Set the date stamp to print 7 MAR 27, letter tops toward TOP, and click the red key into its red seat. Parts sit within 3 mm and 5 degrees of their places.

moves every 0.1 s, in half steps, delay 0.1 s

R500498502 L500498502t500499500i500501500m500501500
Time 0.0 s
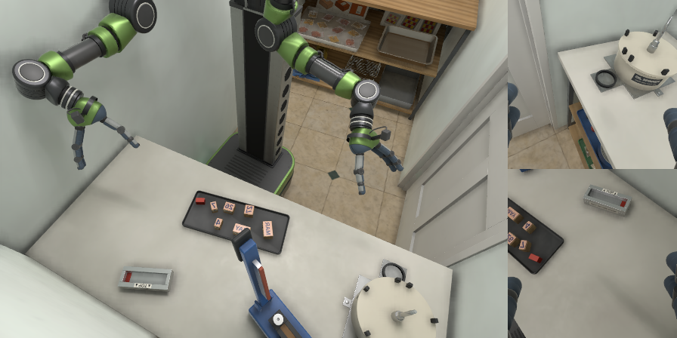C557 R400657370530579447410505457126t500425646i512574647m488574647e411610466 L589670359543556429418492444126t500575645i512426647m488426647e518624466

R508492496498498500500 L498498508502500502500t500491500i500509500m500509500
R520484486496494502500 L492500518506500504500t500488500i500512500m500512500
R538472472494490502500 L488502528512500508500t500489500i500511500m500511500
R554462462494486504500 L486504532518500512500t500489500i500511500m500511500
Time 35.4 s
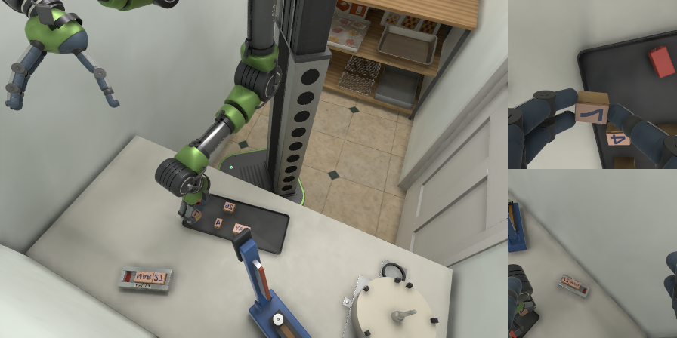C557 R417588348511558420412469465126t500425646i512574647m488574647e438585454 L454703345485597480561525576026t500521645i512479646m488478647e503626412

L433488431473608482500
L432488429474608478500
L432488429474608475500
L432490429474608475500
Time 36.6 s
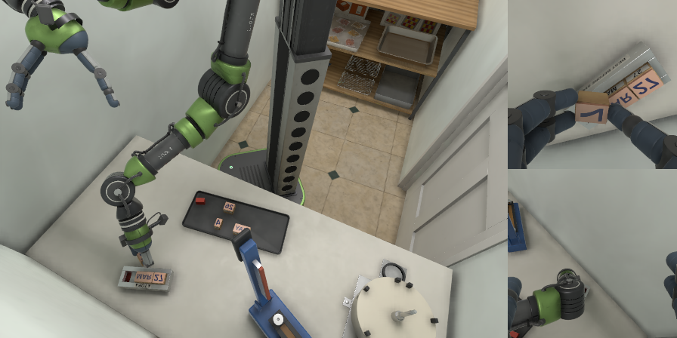C557 R417588348511558420412469465126t500425646i512574647m488574647e438585454 L421700311485597483557495418026t500521645i512479646m488478647e482622392

L456504450516594469500
L467506460515584476500
L477512472512566484500
L488516483508546491500
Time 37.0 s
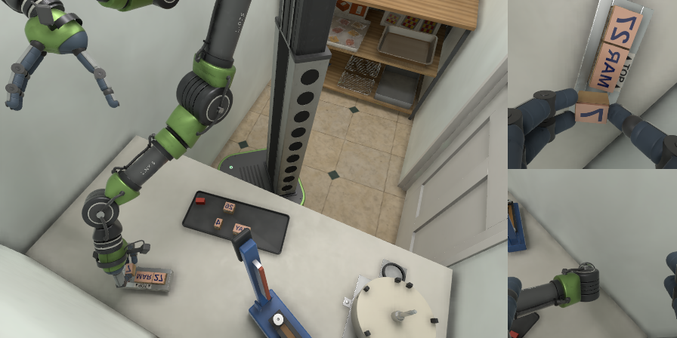C557 R417588348511558420412469465126t500425646i512574647m488574647e438585454 L414702303497600497508497400026t500521645i512479646m488478647e472615381

L496512493503526497500
hold
L500500503500504500500
hold
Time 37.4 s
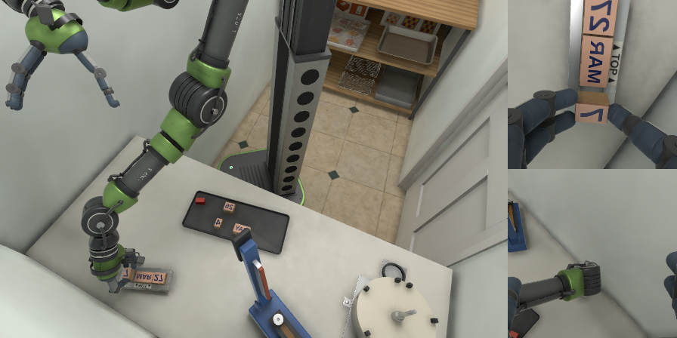C557 R417588348511558420412469465126t500425646i512574647m488574647e438586454 L412704301500600500493500400026t500521645i512479646m488478647e469612376

hold
hold
L503498503
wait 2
L504496504
hold
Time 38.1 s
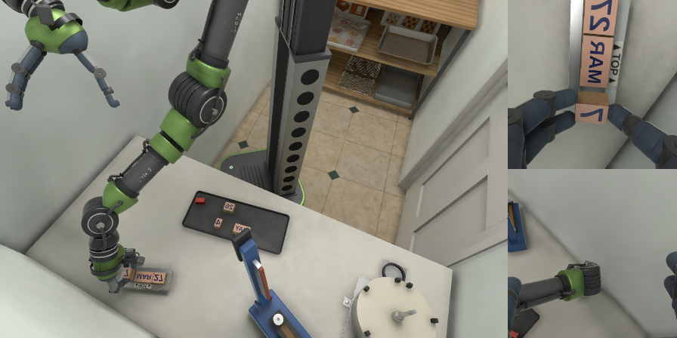C557 R417588348511558420412469465126t500425646i512574647m488574647e438586454 L412704301500600500493500400026t500521645i512479646m488478647e469612376

hold
hold
hold
L503498500501500501500
L503500500504498501500
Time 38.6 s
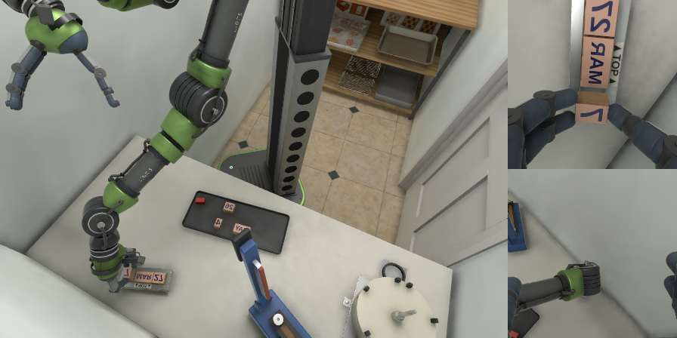C557 R417588348511558420412469465126t500425646i512574647m488574647e438586454 L413704302500600500493500400026t500521645i512479646m488478647e469612376

L503504500
L503506500
L501508501
L501508501
